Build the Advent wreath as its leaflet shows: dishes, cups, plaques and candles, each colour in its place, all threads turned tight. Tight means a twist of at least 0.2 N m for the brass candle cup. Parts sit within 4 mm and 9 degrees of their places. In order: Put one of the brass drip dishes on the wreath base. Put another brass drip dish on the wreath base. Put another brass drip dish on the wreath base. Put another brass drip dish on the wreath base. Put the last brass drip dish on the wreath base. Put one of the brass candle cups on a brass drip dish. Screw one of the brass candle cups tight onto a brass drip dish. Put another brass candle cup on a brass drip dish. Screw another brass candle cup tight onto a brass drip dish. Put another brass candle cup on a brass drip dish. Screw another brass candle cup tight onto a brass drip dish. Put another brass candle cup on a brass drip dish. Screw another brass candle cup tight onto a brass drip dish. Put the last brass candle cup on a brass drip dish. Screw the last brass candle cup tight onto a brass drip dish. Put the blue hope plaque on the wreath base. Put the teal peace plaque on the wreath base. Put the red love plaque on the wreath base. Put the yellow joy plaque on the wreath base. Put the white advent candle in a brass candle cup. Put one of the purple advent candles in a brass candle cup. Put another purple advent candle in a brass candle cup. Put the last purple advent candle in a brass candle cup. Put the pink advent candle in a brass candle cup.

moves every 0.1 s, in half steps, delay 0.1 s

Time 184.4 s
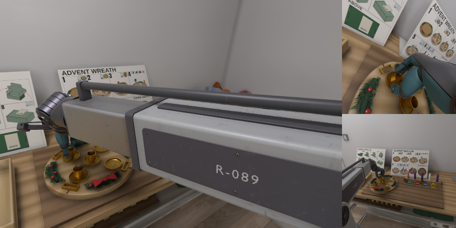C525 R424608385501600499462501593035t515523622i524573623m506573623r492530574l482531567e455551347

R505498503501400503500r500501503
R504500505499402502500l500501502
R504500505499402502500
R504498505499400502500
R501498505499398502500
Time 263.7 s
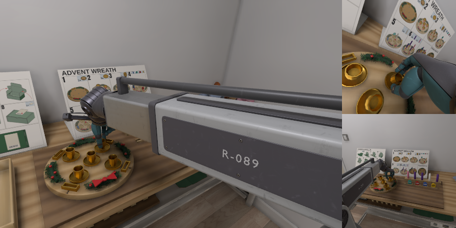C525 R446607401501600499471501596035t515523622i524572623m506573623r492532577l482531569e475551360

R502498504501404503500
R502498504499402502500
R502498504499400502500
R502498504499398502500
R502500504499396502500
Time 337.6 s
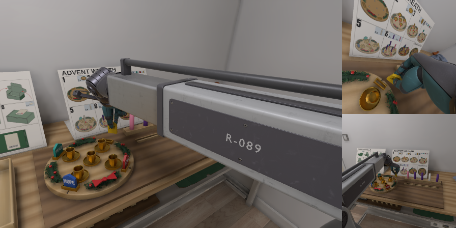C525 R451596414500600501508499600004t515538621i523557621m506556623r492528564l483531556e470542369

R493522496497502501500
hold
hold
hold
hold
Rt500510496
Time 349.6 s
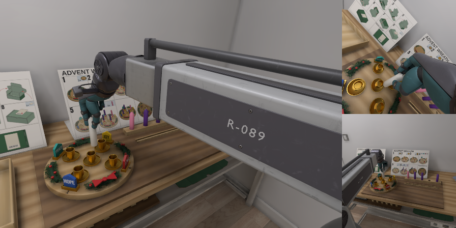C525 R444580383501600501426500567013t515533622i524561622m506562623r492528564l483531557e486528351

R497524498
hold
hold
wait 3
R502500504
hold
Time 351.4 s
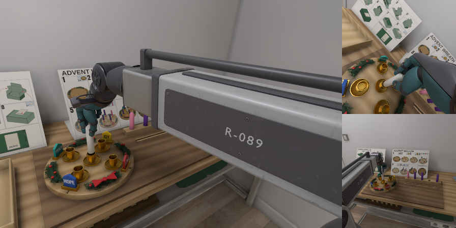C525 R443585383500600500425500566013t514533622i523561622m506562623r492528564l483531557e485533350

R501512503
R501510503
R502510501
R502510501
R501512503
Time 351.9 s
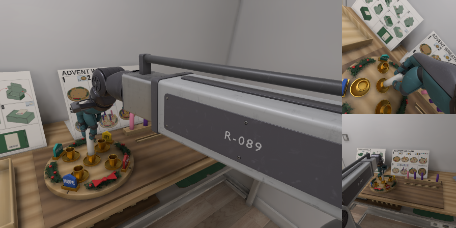C525 R443589383500600500425500566013t514533622i523561622m506562623r492528564l483531557e485535350

R501512503
R501512503
R502510501
R502506501
R501500503
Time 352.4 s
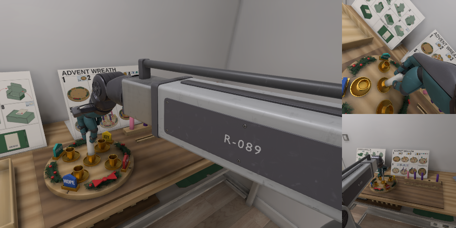C525 R443591383500600500425500566013t514533622i523560622m506562623r492528564l483531557e485538350

hold
R501500503
hold
Rt501511496m501492497
hold
Rt501506498i499498499m500496498r500500499l501500500
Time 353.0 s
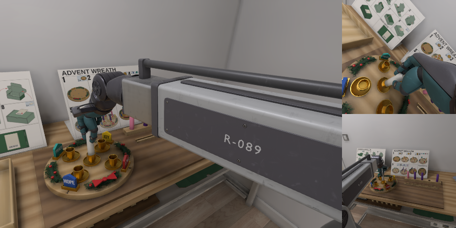C525 R443591383500600500425500566013t515533622i523561622m506562623r492528564l483531557e485538350

Rt500501500i500499500m499500500r500500499l501500500
Rt499500500i500501500r499500500l500500501
Rt499499500m499501500r499500500l500500501
Ri500501500r500500499
Rt500499500i500501500m500501500r500500499
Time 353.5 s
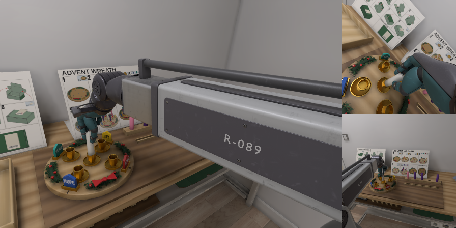C525 R443591383500600500425500566017t514531622i524562623m505563623r492528565l483531557e485537350

R502496501t500495500i500505500m500505500
R502486501t500492500i500511501m501508500r500500504l500500506
R501476503t501491500i500511500m501509500r499502509l500500505
R501468503i500507500l500501509
R501462503r500501505l500501504
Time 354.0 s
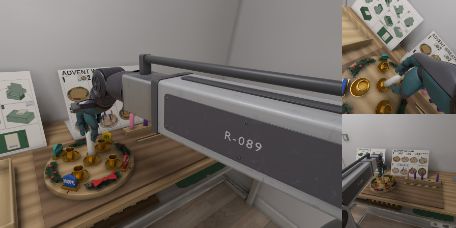C525 R443587383500600500425500566035t515523622i524573623m506572623r492529571l483531561e485535350

R502456501r500501503l500501504
R505456508r500501503
R512464523r500501503l500501502
R523478547l500501502
R536494571l500500504
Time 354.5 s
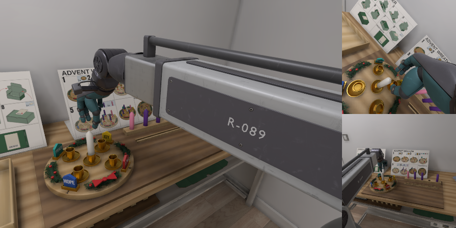C525 R445577386500600500425500566038t515521622i524574623m506574623r492531577l482532567e486526352

R549506593500498500500r500500501l500500504
R557510607
R560512613
R560512613500498500500
R562510614
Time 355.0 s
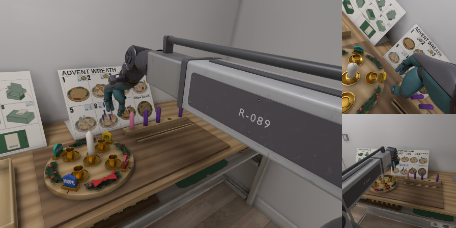C525 R459579412500600500424500565038t515521622i524574623m506574623r492531579l482532570e495527374

R560510613
R560510613
R558510612503498499500
R555514606
R548522590
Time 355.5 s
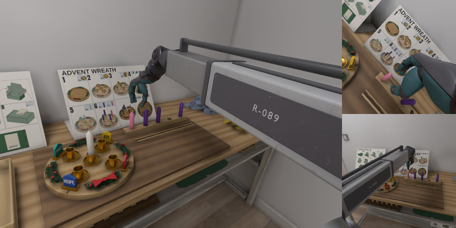C525 R475582442500600500423500564038t515521622i524574623m506574623r492531579l482532570e508529402

R535528566
R520534536
R508530514
R502516504
hold
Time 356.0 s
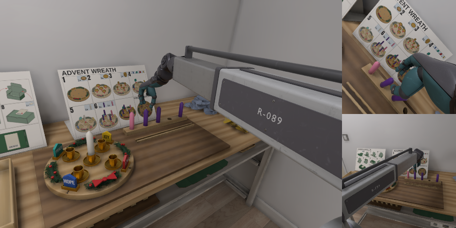C525 R481589454500600500423500564038t515521622i524574623m506574623r492531579l482532570e514536416

hold
hold
hold
R498500499
hold
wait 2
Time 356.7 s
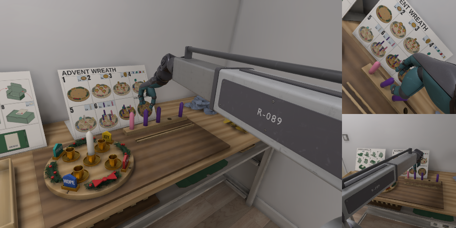C525 R481589454500600500423500564038t515521622i524574623m506574623r492531579l482532570e514536416

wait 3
R499516502t500504500i500495500m500495500
R499534502t500503499i500497499m500497499
R499544502t500507498i500495499m500495498r500500498l500500499
R502546501t500502500i500498500m500498500r500500499l500500501
R502538501i500501500m500499500
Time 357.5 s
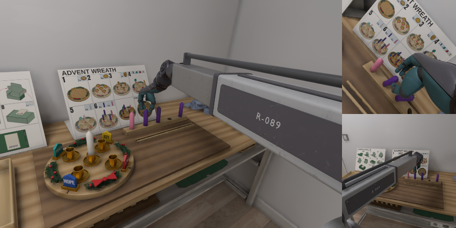C525 R481597454500600500423500564028t515526621i524569622m506569622r492531578l482532570e514541416

R502524501t500504500i500499500m500497500r500499498l501500499
R500512500t500500501i500499500m500499500r499500500l500501500
Rt500502500i500500501
R499500502t500499500i500500501m500501500
Rm500501500
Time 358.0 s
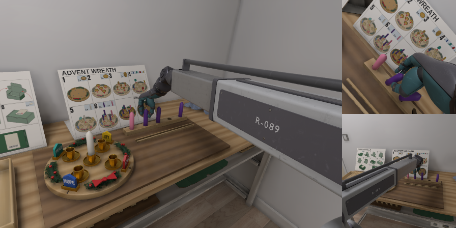C525 R481601454500600500423500564026t515527622i524569623m506568623r491531578l482533570e514547416

Rt500501500i500495499m500499500
Rt500505500i500492499m500495500l501500501
Rt500509500i500492499m500491500
Rt500507500m500496500
Rt500499500i500496499m500498500
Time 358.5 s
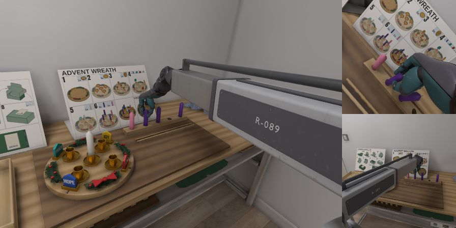C525 R481601454500600500423500564016t515532622i524562623m506563623r491531579l482532570e514547416

Rt500503499i500499500m500498499
Rt500508497i499498499m500495498r501499496l501499498
Rt501512496i499497499l502499496
Rr501499496
Ri499495499m499495498r500499496l502499496
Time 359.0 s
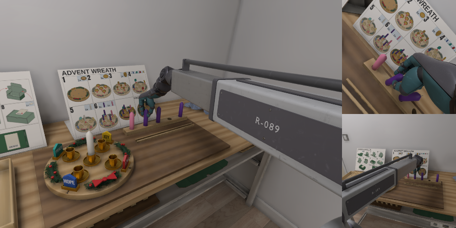C525 R481601454500600500423500564014t515533622i524561622m507562623r492531576l483531568e514547416

Rm499494498r500499496l501499496
R502498501r500499496l501499496
R502490501r500499496l501499496
R500480500r500499496l501500496
R500472500r500499496
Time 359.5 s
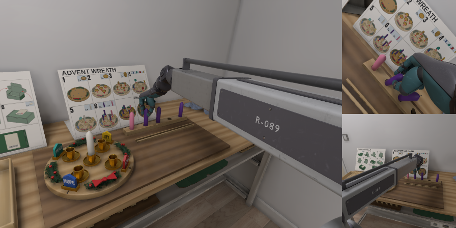C525 R481600454500600500423500564014t516533622i523561622m506562623r492529571l484530561e514546416

R500464500498500499500r500499496
R500454500r500499496l500501498
R500442500
R500422500
R500398500t500510497r500501498
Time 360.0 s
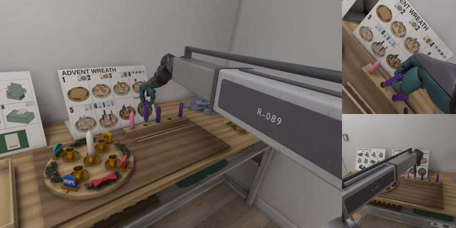C525 R481587454500600500423500564014t516533622i523561622m506562623r492528566l483531557e514536416

R496384488
R487384471500498500500r500501498
R471416436t500511496m500494497r499500497
R457456401500498500500
R448486385500498500500
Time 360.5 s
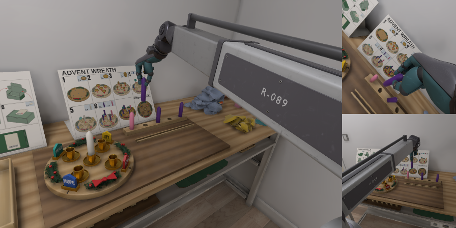C525 R477561444500600500423500563014t515533622i523561622m506562623r492528565l483531557e511513409

R446498381499496502500
R446502381
R447500379497498501500
R447500379498496499500
R448500382
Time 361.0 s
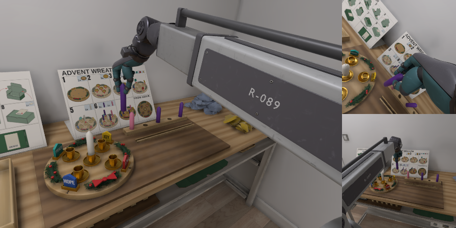C525 R462560411500600500421500562013t515533621i523561622m506562622r492528564l483531557e501512379

R446502381
R448502382497498501500
R448500382497496501500
R450506386
R455536400499496502500
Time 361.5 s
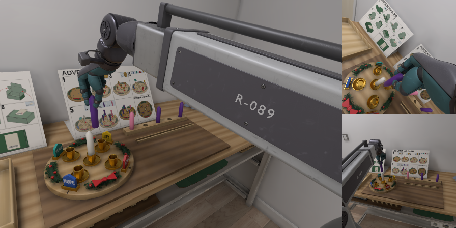C525 R447560378501600501420500560013t515533621i523561622m506562622r492528564l483531557e491512350

R463568419
R479586454
R492590486
R501574503
R502552504
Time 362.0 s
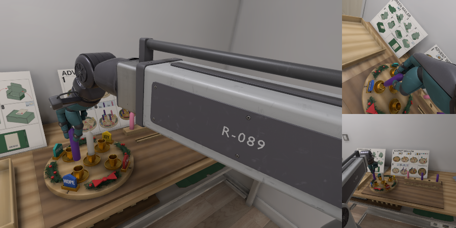C525 R441580363500600500419500558013t515533621i523561622m506562622r492528564l483531557e485526335

R501526503
R501506503
hold
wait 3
R502500504
hold
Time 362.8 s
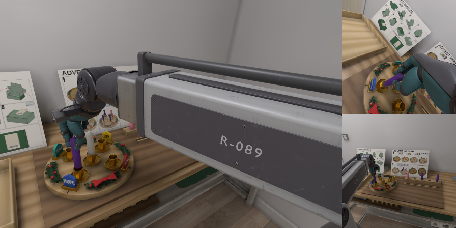C525 R441584363500600500419500558013t515533621i523561622m506562622r492528564l483531557e485532335

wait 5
R501502503
R498504503
R498506503
R498508503
R501510503
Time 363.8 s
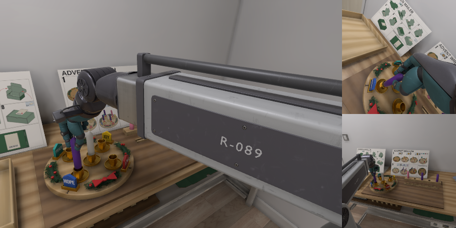C525 R440585364500600500419500558013t515533621i523561622m506562622r492528564l483531557e485533336

R501512503
R502512501
R502510501
R501510503
R501510503
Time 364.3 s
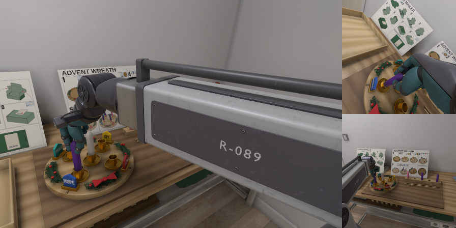C525 R440588364500600500419500558013t515533621i523561622m506562622r492528564l483531557e485535336

R501512503
R501512503
R501510503
R501506503
R502504501t500510497i499494499
